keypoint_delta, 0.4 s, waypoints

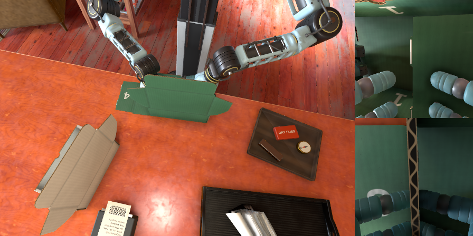R -91 738 401, 0 100 -1, 99 0 -14, 0, tips 19 -6 107, 19 8 108, -19 7 107, -19 -7 107. L 79 652 379, -34 94 5, 93 34 -13, 31, tips 19 23 109, 19 -25 109, -19 -25 110, -19 24 109. Base. Camera 744, 2 92 39, 100 -2 0

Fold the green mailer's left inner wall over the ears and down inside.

R500505500500501502500501502t500504497i500493495m500496499r500504498 L629476482467494505465476505t500500500i500500500m500499499r500501501 B500500500
